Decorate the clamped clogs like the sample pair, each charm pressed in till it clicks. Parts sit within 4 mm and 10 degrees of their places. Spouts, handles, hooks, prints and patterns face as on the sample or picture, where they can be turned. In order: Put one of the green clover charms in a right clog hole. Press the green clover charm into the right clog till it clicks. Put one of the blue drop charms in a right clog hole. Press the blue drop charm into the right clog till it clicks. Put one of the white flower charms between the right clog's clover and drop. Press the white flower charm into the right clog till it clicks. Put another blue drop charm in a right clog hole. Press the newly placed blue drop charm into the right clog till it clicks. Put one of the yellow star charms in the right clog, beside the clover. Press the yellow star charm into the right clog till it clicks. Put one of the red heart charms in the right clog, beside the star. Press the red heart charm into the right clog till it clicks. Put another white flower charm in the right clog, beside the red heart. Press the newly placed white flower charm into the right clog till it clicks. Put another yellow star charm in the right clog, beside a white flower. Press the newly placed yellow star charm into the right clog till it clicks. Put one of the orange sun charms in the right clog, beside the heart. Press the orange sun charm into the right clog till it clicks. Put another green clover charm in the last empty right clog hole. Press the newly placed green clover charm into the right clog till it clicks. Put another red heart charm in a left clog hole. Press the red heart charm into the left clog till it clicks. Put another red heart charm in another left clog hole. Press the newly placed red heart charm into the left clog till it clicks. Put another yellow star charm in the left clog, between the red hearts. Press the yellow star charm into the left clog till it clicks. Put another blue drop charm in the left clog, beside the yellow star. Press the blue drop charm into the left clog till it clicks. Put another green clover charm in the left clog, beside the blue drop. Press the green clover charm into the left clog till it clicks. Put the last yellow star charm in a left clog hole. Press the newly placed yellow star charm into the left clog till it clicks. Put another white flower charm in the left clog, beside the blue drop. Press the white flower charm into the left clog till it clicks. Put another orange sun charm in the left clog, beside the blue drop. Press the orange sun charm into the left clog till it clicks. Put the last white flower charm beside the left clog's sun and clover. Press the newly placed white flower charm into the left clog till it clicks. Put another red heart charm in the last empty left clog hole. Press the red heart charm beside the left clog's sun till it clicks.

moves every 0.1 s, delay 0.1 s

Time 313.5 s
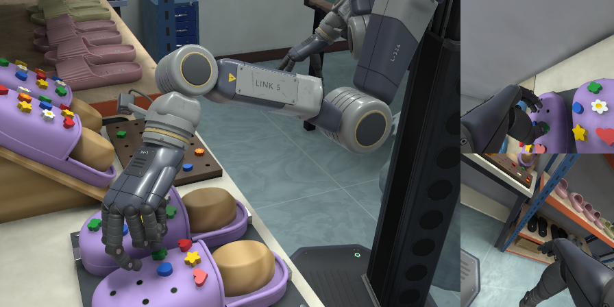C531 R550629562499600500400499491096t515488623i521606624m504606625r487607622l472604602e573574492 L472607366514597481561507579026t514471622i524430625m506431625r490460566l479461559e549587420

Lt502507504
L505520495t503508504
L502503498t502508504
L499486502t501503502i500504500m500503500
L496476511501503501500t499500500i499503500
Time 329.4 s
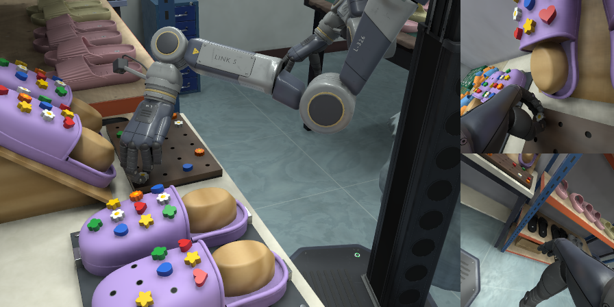C531 R549628561500600500400500491096t515488623i521606624m504606625r487607622l472604602e573574492 L458623438500600500539500592013t515469624i524441625m507439625r490460562l479461556e543587439

L501477497502499500500r500499497l500499498e493496496
L503470491502497499500
L507470476503496499500
L511475461503497499500r499499499l500499499
L513480452503497499500
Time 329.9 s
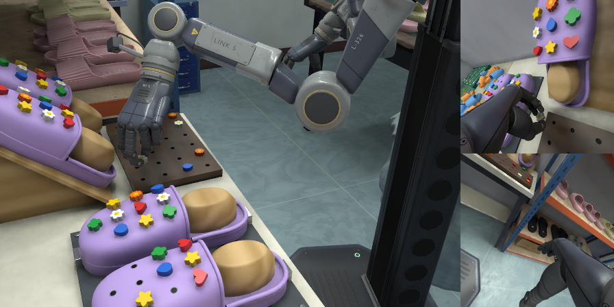C531 R549628561500600500400500491096t515488623i521606624m504606625r487607622l472604602e573574492 L460609430501600504535496593013t515469624i524441625m507439625r490459558l479460553e541586435

L514484451503496498500
L514486451503496498500t500492498i499503499m499505498r500499499l500499499
L514487450503496499500t500491498i499504499r500499498
L514489450502497499500
L514490450502497499500t501490497m500506498
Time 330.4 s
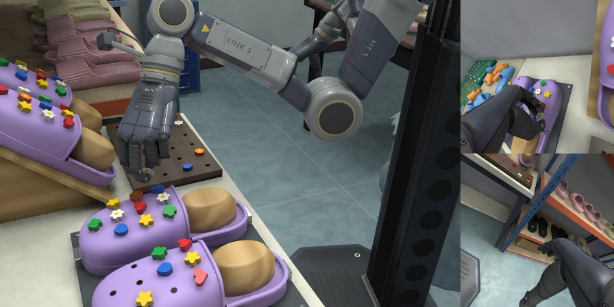C531 R549628561500600500400500491096t515488623i521606624m504606625r487607622l472604602e573574492 L467601403503599510529489595013t515468624i524441625m506439625r490457557l478458552e542586428

L514491450503496499500t501492498m500505498
L514494449503496499500t500494498i499503499m500504498
L514496449502497499500
L514497450502497498500r500500501
L514498450502496498500t500493498l501500501e496490477
